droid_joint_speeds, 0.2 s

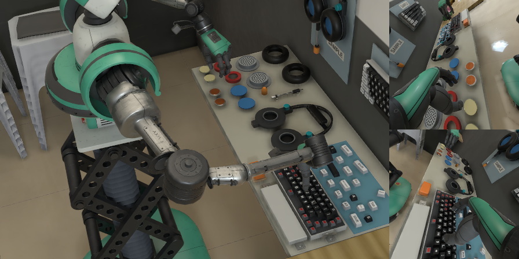R joints 37 73 -42 86 113 -68 -72, 446 -374 83, -1 1 -100, 34 94 1, 64, tips 15 7 125, 24 86 126, 7 86 126, -10 40 66, -22 39 59. L joints 35 74 -52 118 89 -47 -34, 387 205 64, 1 -1 -100, -42 91 -1, 46, tips 15 -16 124, 24 -77 125, 7 -77 126, -10 -41 66, -22 -39 59. Torso joints 328. Base. Camera -58 -1369 1249, 16 73 -66, 95 -29 -9

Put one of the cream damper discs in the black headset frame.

[0.01, -0.01, 0.00, -0.01, -0.01, -0.01, 0.00, 0.33, 0.000, 0.000, 0.000, 0.000, 0.000, 0.000, 0.000, 0.000, 0.000, 0.000, 0.000, 0.000, 0.000, 0.000, 0.000, -0.38, 0.49, -0.05, 0.12, 0.14, 0.61, -0.11, 0.52, 0.000, 0.000, 0.000, 0.000, 0.000, 0.000, 0.000, 0.000, 0.000, 0.000, 0.000, 0.000, 0.000, 0.000, 0.000, 0.000, 0.000, 0.000, 0.00]
